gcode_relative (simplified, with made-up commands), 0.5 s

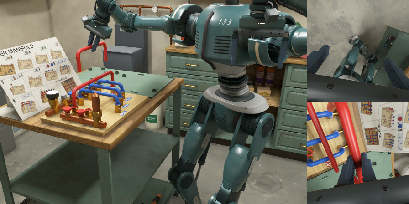R 418 -425 1120, 21 -38 -90, 44 -78 44, 15. L 270 309 1187, 0 1 -100, 58 -82 0, 110. Base. Camera 967 781 1399, -55 -74 -39, -81 59 0

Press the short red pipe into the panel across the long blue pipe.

T1 G91 G1 X24.4 Y101.7 Z-47.0 A0.1 B0.0 C-0.2 S7.6
